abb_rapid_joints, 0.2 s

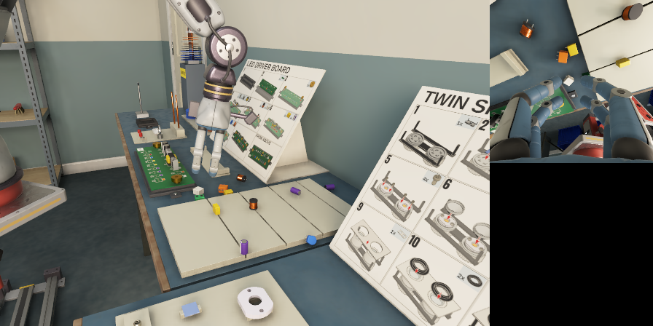R joints 57 29 113 0 49 100, 545 -382 72, -11 17 -98, -92 -39 4, 28, tips 19 -22 147, 18 22 147, -18 22 147, -18 -22 147. Torso joints 361. Base. Camera -45 -692 339, 87 32 -37, 35 -94 0
MoveAbsJ [57.1,29.3,112.9,-0.4,49.4,100.2], vmax, fine, tool0;
g_MoveTo 27.7;
Set_thumb [18.5,-21.8,146.7];
Set_index [18.4,21.9,146.6];
Set_middle [-18.4,22.0,146.6];
Set_ring [-18.4,-22.0,146.6];
Set_torso [360.6];
Set_base [0.0,0.0,0.0];

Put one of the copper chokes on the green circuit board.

MoveAbsJ [62.0,31.0,109.7,6.1,51.3,110.0], vmax, fine, tool0;
g_MoveTo 27.5;
Set_thumb [18.5,-21.9,146.7];
Set_index [18.4,22.1,146.7];
Set_middle [-18.4,21.6,146.5];
Set_ring [-18.4,-21.5,146.6];
